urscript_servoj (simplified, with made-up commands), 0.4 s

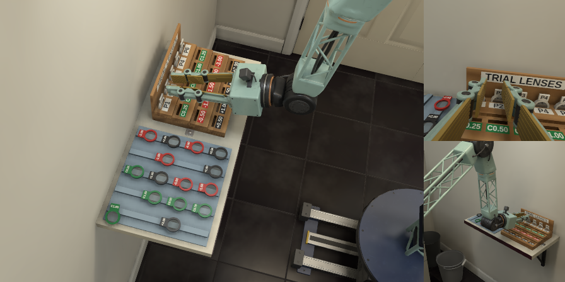R joints -1 55 121 0 -72 2, 997 17 93, 97 1 -24, 1 -100 -3, 34. Torso joints 170. Base. Camera 784 750 1146, 7 -48 -87, -97 -24 6
servoj([-0.0201, 0.9592, 2.1051, 0.0061, -1.2483, 0.0351])
rq_move(206)
set_torso([0.170])
set_base([0.000, 0.000, 0.0000])

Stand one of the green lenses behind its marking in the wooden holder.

servoj([-0.0913, 0.8045, 2.0417, -0.0133, -0.7313, 0.1175])
set_base([0.000, 0.000, -0.0002])
